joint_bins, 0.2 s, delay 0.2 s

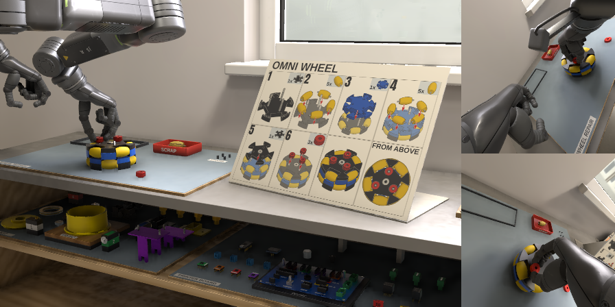R joints 91 19 -108 112 -131 94 -55, 443 -55 81, 0 1 -100, 89 -45 0, 14, tips 14 33 124, 24 61 125, 6 61 124, -10 41 58, -21 40 52. L joints 56 54 -58 128 51 -73 37, 423 154 136, -1 0 -100, -87 49 0, 14, tips 17 -27 106, 17 -67 108, 6 -44 74, -10 -40 66, -21 -39 60. Torso joints 252. Base. Camera -662 -1024 361, 86 47 -22, 48 -88 -1

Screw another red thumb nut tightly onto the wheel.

139 107 115 88 186 131 189 0 128 128 128 128 128 128 128 128 128 128 128 128 128 128 128 128 128 128 128 128 128 128 36 128 128 128 128 128 128 128 128 128 128 128 128 128 128 128 128 128 128 128
